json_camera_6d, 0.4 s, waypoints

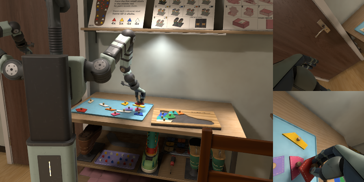R 21 72 1674, -2 97 23, 81 -11 57, 7, tips 13 30 105, 20 50 105, 5 49 106, -9 34 53. L -701 -185 1577, -2 97 26, 2 26 -96, 81, tips 13 10 103, 18 -89 104, 3 -89 105, -11 -90 102. Base. Camera 1364, 2 -96 -26
{"right": {"position": [0.021, 0.072, 1.674], "rotation": [-0.579, -0.198, 0.791, 0.815, -0.112, 0.569], "gripper": 0.007, "thumb": [0.013, 0.030, 0.105], "index": [0.020, 0.050, 0.105], "middle": [0.005, 0.049, 0.106], "ring": [-0.009, 0.034, 0.053]}, "left": {"position": [-0.701, -0.185, 1.577], "rotation": [1.000, 0.011, 0.024, 0.020, 0.262, -0.965], "gripper": 0.081, "thumb": [0.013, 0.010, 0.103], "index": [0.018, -0.089, 0.104], "middle": [0.003, -0.089, 0.105], "ring": [-0.011, -0.090, 0.102]}, "base": [0.000, 0.000, 0.000]}

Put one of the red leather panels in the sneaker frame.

{"right": {"position": [0.148, 0.086, 1.636], "rotation": [-0.200, -0.216, 0.956, 0.979, -0.016, 0.202], "gripper": 0.000, "thumb": [0.013, 0.034, 0.104], "index": [0.019, 0.049, 0.105], "middle": [0.005, 0.046, 0.105], "ring": [-0.009, 0.034, 0.053]}, "left": {"position": [-0.701, -0.185, 1.577], "rotation": [1.000, 0.012, 0.024, 0.020, 0.261, -0.965], "gripper": 0.081, "thumb": [0.013, 0.010, 0.103], "index": [0.018, -0.089, 0.104], "middle": [0.003, -0.089, 0.105], "ring": [-0.011, -0.090, 0.102]}, "base": [0.000, 0.000, 0.000]}
